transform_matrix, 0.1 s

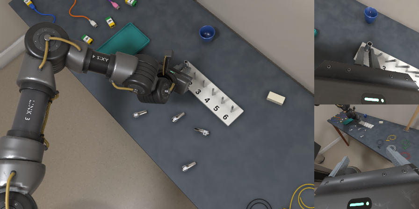R 497 -35 323, -4 86 -50, 100 8 5, 110. L 392 734 49, 36 64 -68, 87 -50 -1, 15. Camera 444 253 1038, -13 34 -93, 99 5 -12
right matrix: -0.080 0.996 -0.042 0.497 0.499 0.076 0.863 -0.035 0.863 0.048 -0.503 0.323; gripper: 0.110
left matrix: 0.344 0.868 0.357 0.392 0.590 -0.496 0.637 0.734 0.731 -0.008 -0.683 0.049; gripper: 0.015

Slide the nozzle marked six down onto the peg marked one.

right matrix: -0.080 0.996 -0.042 0.497 0.499 0.076 0.864 -0.035 0.863 0.048 -0.503 0.323
left matrix: 0.344 0.868 0.359 0.392 0.589 -0.497 0.637 0.734 0.731 -0.008 -0.682 0.038; gripper: 0.009
